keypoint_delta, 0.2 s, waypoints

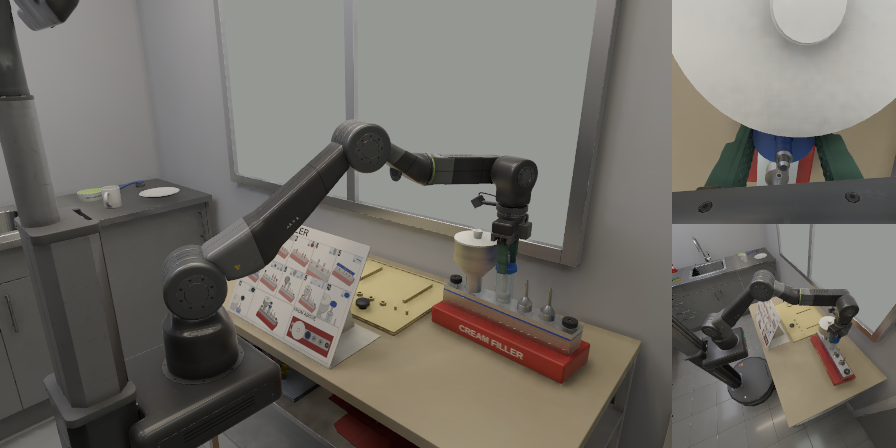R 401 458 1032, 1 100 0, 65 0 76, 48. Base. Camera 665, -1 32 95, 100 2 0

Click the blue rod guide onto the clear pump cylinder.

R499498501490500491508500512 B500500500
